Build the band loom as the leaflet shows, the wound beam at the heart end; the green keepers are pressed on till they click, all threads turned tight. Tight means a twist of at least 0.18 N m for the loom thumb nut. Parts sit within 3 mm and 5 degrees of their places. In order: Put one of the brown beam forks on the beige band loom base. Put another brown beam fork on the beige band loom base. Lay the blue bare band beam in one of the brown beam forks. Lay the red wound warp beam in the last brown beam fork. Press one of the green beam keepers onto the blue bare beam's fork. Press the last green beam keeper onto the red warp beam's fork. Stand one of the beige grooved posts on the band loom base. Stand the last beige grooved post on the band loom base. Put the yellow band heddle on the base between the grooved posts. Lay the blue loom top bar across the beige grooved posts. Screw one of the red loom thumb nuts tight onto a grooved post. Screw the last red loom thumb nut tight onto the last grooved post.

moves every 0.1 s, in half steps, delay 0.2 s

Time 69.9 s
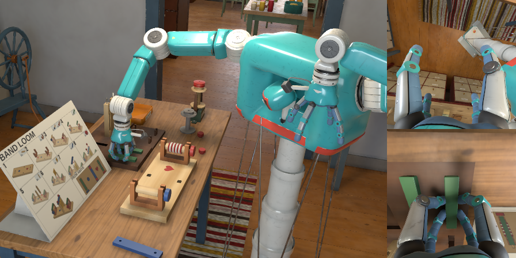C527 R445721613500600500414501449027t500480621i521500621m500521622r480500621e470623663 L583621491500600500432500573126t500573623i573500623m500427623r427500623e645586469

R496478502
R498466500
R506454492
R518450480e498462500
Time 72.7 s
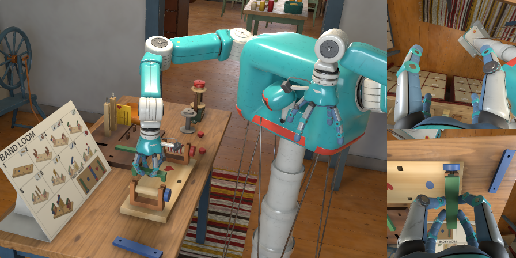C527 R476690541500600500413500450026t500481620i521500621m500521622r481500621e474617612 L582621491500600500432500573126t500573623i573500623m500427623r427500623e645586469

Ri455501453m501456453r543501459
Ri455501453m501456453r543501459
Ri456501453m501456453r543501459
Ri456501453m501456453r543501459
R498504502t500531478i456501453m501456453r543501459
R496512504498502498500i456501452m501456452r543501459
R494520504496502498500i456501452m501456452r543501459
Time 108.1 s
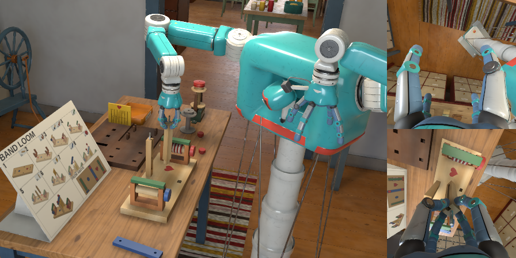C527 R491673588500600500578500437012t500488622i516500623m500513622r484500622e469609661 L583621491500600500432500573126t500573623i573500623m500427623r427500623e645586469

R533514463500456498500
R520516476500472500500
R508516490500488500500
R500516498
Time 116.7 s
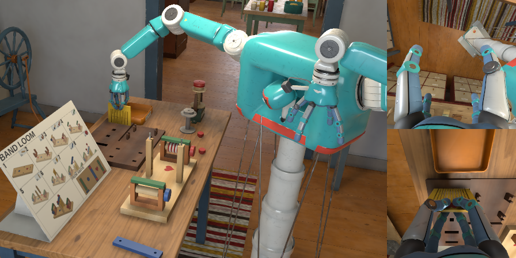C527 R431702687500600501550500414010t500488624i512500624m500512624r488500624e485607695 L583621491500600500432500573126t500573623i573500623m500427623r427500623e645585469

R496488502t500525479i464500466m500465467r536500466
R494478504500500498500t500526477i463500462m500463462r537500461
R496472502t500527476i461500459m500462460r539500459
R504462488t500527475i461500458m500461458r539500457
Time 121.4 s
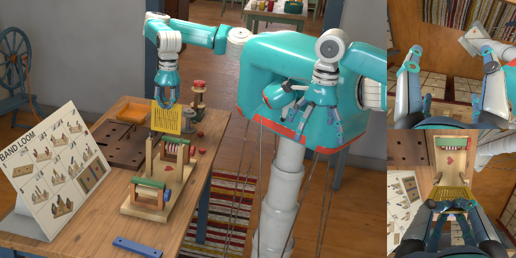C527 R487651582501600495551495414004t500492621i510500622m500510622r491500622e469604657 L583621491500600500432500573126t500573623i573500623m500427623r427500623e645585469

R496522502i460501453r540501453e496502478
R496516502i460501453r540501453
Ri460501453r540501453
Ri460501453r540501453
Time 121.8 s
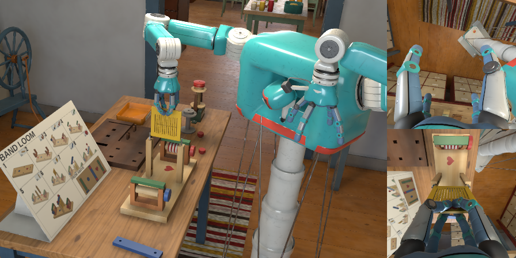C527 R487657582501600495551495414004t500492621i510500622m500510622r491500622e468606657 L583621491500600500432500573126t500573623i573500623m500427623r427500623e645585469

Ri460501453r540501453
Ri460501453r540501453
R496506500i460501453r540501453
R496522500i460501453r540501453
R496540502i460501453r540501453
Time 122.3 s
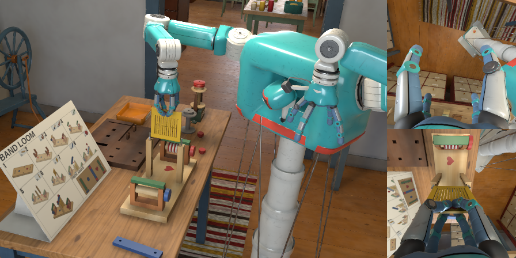C527 R487658582501600495551495414004t500492621i510500622m500510622r491500622e468607657 L583621491500600500432500573126t500573623i573500623m500427623r427500623e645585469

R496558502i460501453r540501453
R496572500i460501453r540501453
R496578500i460501453r540501452
R496576502i460501453r540501452
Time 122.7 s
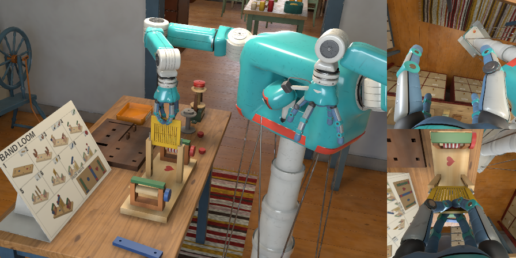C527 R487667582501600495551495414004t500492621i510500622m500510622r491500622e468610657 L583621491500600500432500573126t500573623i573500623m500427623r427500623e645585469

R496570502i460501453r540501453
R498562500i460501453r540501453
R498546500i460501453r540501453
R496530500i460501453r540501453
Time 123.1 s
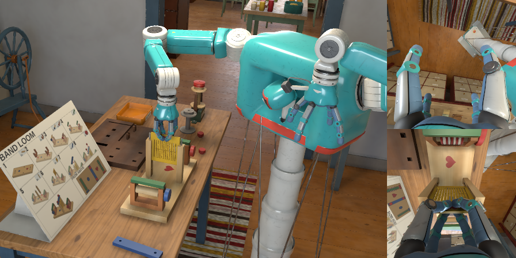C527 R487683582501600495551495414004t500492621i510500622m500510622r491500622e468619657 L583621491500600500432500573126t500573623i573500623m500427623r427500623e645585469

R496514502t500527477i460502453r540501453
Ri460502453r540502453
Ri460502453r540502453
R496502500i460502453r540502453
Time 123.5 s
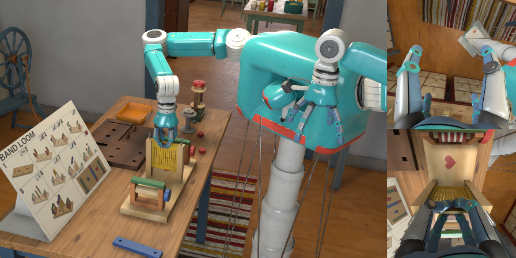C527 R487688582501600495551495414004t500492621i510500622m500510622r491500622e468622656 L583621491500600500432500573126t500573623i573500623m500427623r427500623e645585469

Ri460502453r540502453
R496506500i460502453r540502453
R496514500i460502453r540502453
R496520502i460502453r540502453
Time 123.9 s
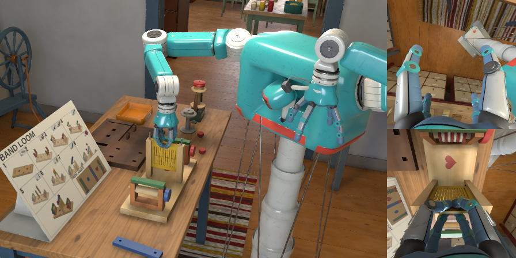C527 R487688582501600495551495414004t500492621i510500622m500510622r491500622e468622656 L583621491500600500432500573126t500573623i573500623m500427623r427500623e645585469

R496520502i460502453r540502453
R498516500i460502454r540502453
R498508500i460502454r540502453
Ri460502454r540502453
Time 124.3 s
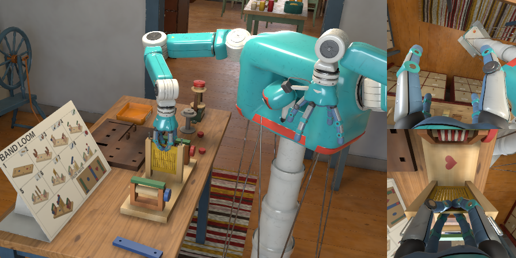C527 R487691582501600495551495414004t500492621i510500622m500510622r491500622e469624656 L583621491500600500432500573126t500573623i573500623m500427623r427500623e645585469

Ri460502454r540502453
Rt500525479i461501457m500461456r539501456
Rt500513492i476501483m500476483r524501483
Rt500499500i500500501m500500501r500500501
Rt500499500i502500500m500502500r498500500
Rt500498500i503500500m500503500r497500500
Rt500497499i504500499m500503499r497500499
Rt500493500i508500500m500507500r493500500
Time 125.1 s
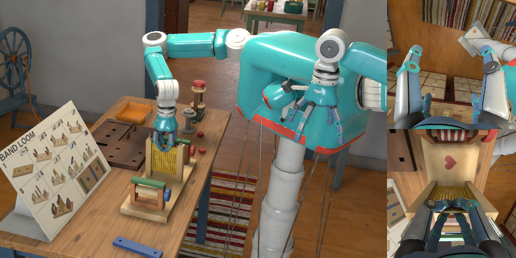C527 R487691582501600495551495414008t500490622i510500623m500511623r490500623e469624656 L583621491500600500432500573126t500573623i573500623m500427623r427500623e645585469

Rt500491501i509500501m500508500r491500500
Ri506500501r493500501
Rt500497501m500503500r497500500
Rm500501501
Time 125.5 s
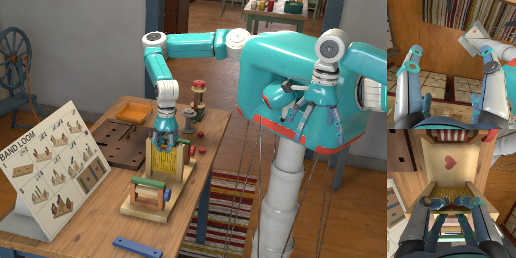C527 R487692582501600495551495414018t500485621i516500622m500516622r485500622e469624656 L583621491500600500432500573126t500573623i573500623m500427623r427500623e645585469

R496494500
R496480500
R498464500
R498452502
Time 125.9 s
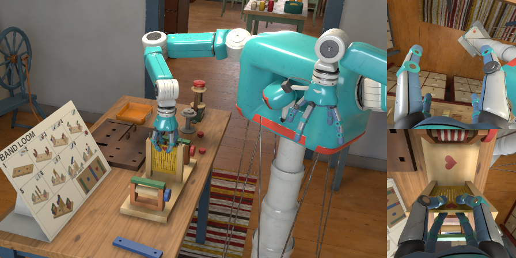C527 R487691582501600495551495414027t500480623i520500623m500521623r480500623e469624656 L583621491500600500432500573126t500573623i573500623m500427623r427500623e645585469

R496442502
R496436500e494460484
R496442500
R496456500
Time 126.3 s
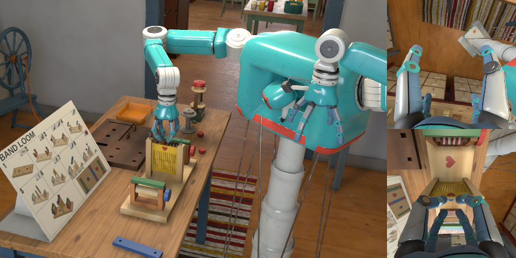C527 R487679582501600495551495414027t500480623i520500623m500520623r480500623e468619657 L583621491500600500432500573126t500573623i573500623m500427623r427500623e645585469

R498476502
R496492502
hold
hold
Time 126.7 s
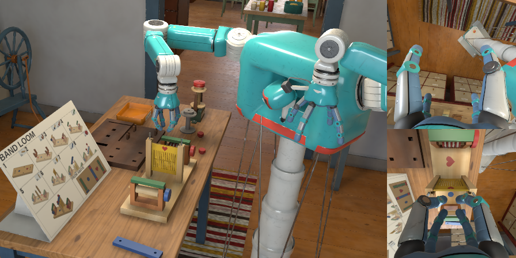C527 R487670582501600495551495414027t500480623i520500623m500520623r480500623e468613657 L583621491500600500432500573126t500573623i573500623m500427623r427500623e645585469

hold
B505500501
B517500503
B531500507
B543501512
